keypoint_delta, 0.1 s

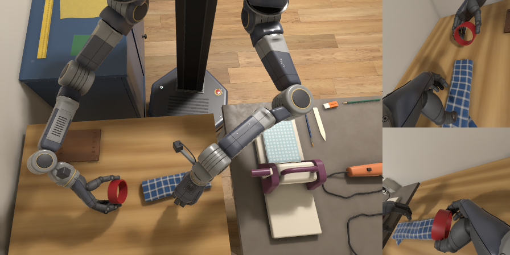R -209 856 90, 83 52 22, 6 29 -95, 69, tips 15 5 125, 21 89 125, 4 88 125, -13 83 122, -28 85 109. L 14 871 116, 3 97 23, 59 -20 78, 63, tips 15 -7 124, 21 -86 125, 4 -86 126, -12 -87 122, -28 -89 109. Base. Camera 939, 4 94 35, 100 -4 0

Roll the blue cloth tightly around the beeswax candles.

R500500500501504486499495515t501520499i499488500m500493499r500500500 L496500502498502502499501489t500504500i500496500m500496500r500496500l500497499
